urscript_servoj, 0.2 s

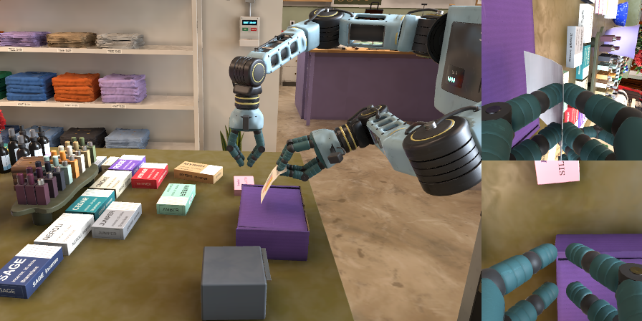R joints 95 39 -112 82 97 -72 -129, 538 -219 138, 0 1 -100, -99 17 0, 6, tips 18 -11 131, 19 11 131, -19 11 131, -19 -11 131. L joints 62 10 -99 107 -3 -89 -86, 472 -81 168, 87 -15 -47, 46 -8 89, 0, tips 19 5 130, 19 -5 130, -19 -5 129, -19 5 130. Torso joints 837. Base. Camera 679 800 512, -12 -93 -35, -99 12 2
servoj([1.6588, 0.6854, -1.9506, 1.4391, 1.6872, -1.2554, -2.2511]) # right
rq_move(242) # right
set_thumb([0.018, -0.011, 0.131]) # right
set_index([0.019, 0.011, 0.131]) # right
set_middle([-0.019, 0.011, 0.131]) # right
set_ring([-0.019, -0.011, 0.131]) # right
servoj([1.0858, 0.1694, -1.7337, 1.8742, -0.0491, -1.5571, -1.4976]) # left
rq_move(255) # left
set_thumb([0.019, 0.005, 0.130]) # left
set_index([0.019, -0.005, 0.130]) # left
set_middle([-0.019, -0.005, 0.129]) # left
set_ring([-0.019, 0.005, 0.130]) # left
set_torso([0.837])
set_base([0.000, 0.000, 0.0000])

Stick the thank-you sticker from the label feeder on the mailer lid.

servoj([1.6584, 0.6869, -1.9504, 1.4392, 1.6875, -1.2548, -2.2524]) # right
set_index([0.019, 0.011, 0.132]) # right
servoj([1.0862, 0.1699, -1.7337, 1.8746, -0.0481, -1.5521, -1.4990]) # left
set_thumb([0.019, -0.017, 0.117]) # left
set_index([0.019, 0.027, 0.106]) # left
set_middle([-0.019, 0.022, 0.111]) # left
set_ring([-0.019, -0.027, 0.107]) # left
set_base([0.000, 0.000, -0.0001])
